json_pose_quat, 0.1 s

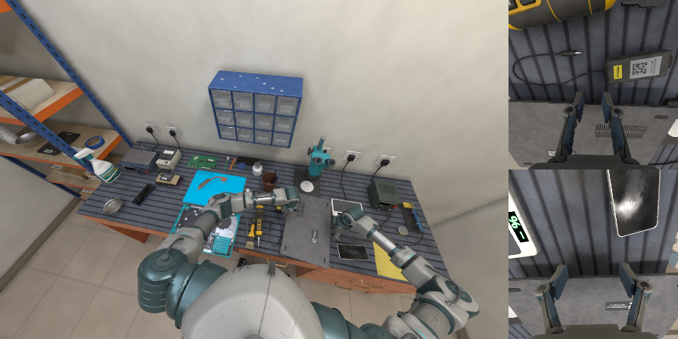R 447 -292 816, 1 3 -100, -100 -2 -1, 82. L 457 -33 824, 0 -1 -100, 100 2 0, 29. Base. Camera 63 19 1734, 56 18 -81, 31 -95 0
{"right": {"position": [0.447, -0.292, 0.816], "rotation": [0.012, -0.714, 0.700, 0.008], "gripper": 0.082}, "left": {"position": [0.457, -0.033, 0.824], "rotation": [0.005, 0.699, 0.715, -0.005], "gripper": 0.029}, "base": [0.000, 0.000, 0.000]}

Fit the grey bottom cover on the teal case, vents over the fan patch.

{"right": {"position": [0.424, -0.281, 0.834], "rotation": [0.022, -0.670, 0.742, 0.017]}, "left": {"position": [0.465, -0.047, 0.844], "rotation": [0.013, 0.741, 0.671, -0.015]}}
